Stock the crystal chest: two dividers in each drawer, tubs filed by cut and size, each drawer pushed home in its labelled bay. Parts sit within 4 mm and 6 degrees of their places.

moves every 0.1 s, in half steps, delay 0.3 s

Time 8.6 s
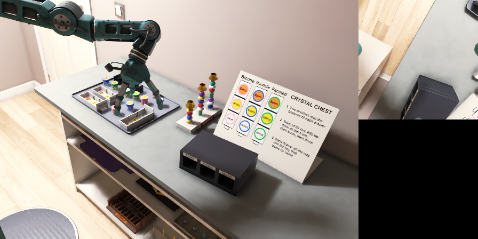C535 R467650493500600500568500573148t500416653i573542653m427542653e413584508

hold
R507500499500500496500
R520502501499500488500
R528504511500496482500
R533504527500488479500
R531504548499480481500
R524500565498474483500
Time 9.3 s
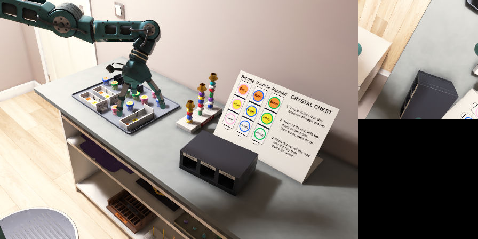C535 R469650493505600500568496574148t500416653i573542653m427542653e413585508

R515500560498476487500
R509500543498484495500
R504500522499492497500
hold
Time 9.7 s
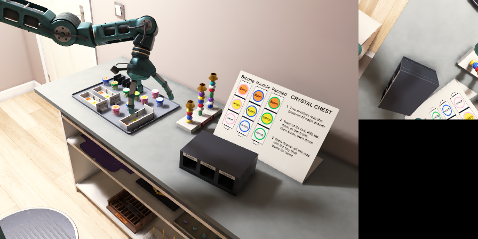C535 R476651504518598501555489583148t500416653i573542653m427542653e410594513

R501500498
hold
R500500500
hold
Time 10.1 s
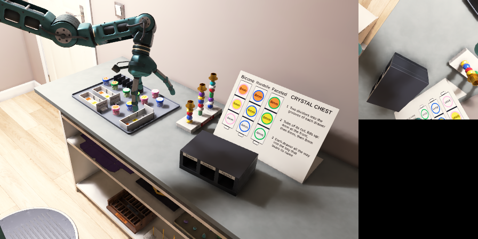C535 R476651508520598501550489586148t500416653i573542653m427542653e408597517

B500500496
B500500487
B500500473
R500500496 B500500459
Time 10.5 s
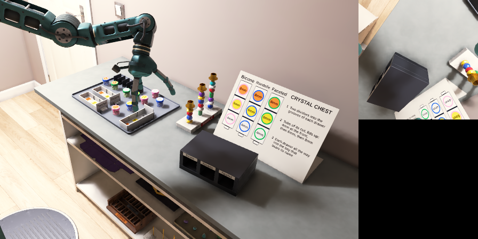C535 R477651508520598501550489586148t500416653i573542653m427542653e408597517

B500500446
B500500436
B500500429
R499500497 B500500425
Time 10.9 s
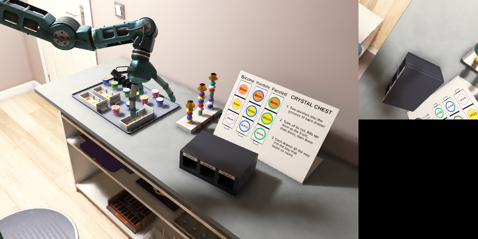C535 R477651490520598499559489580148t500416653i573542653m427542653e410597507

B500500421
B500500421
B500500424
B500500430
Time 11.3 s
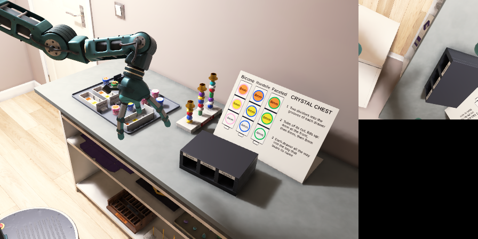C535 R473651460519598495573489567148t500416653i573542653m427542653e411597492

B500500438
B500500448
R502498504 B500500459
B500500472
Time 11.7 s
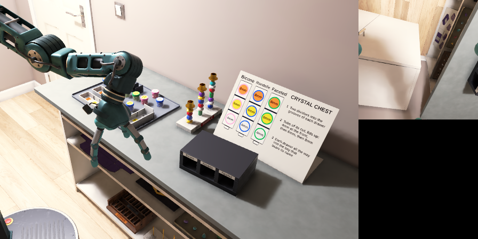C535 R460651424518598491587489548148t500416653i573542653m427542653e406597467

B500500486
R502500504 B505500497
B516500501
B531500501
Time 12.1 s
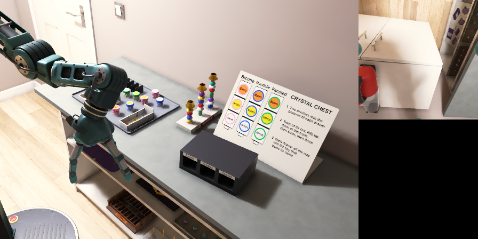C535 R454651412517598490591488540148t500416653i573542653m427542653e403597459

B544500500
B554500500
B560500500
B563500500
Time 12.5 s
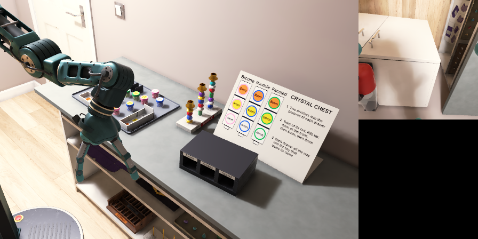C535 R464650415518598490591488540148t500416653i573542653m427542653e415597462

B561500500
B554500499
B544500499
B532500500
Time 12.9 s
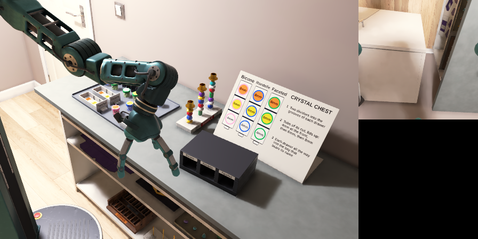C535 R487651420517598490591489541148t500416653i573542653m427542653e433597466

B517500500
B505500504
B499500513
B499500527
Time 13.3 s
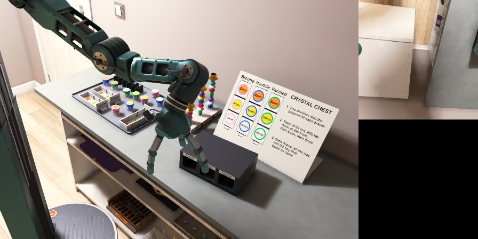C535 R504651423516598489591489540148t500416653i573542653m427542653e452597469

R498498504 B499500541
R507502507500498500500 B500500554
B500500563
B501500571
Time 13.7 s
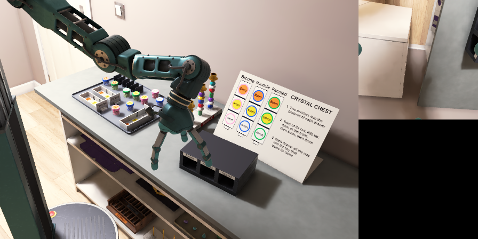C535 R506650429518598491589488545148t500416653i573542653m427542653e454597473

B500500576
R496498500 B500500579
R498498502 B500500578
B500500576
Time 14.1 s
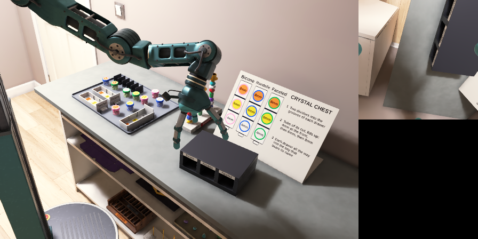C535 R521651462519598495576488564148t500416653i573542653m427542653e459597494

B500500571
B500500564
R499500497 B500500553
B500500542
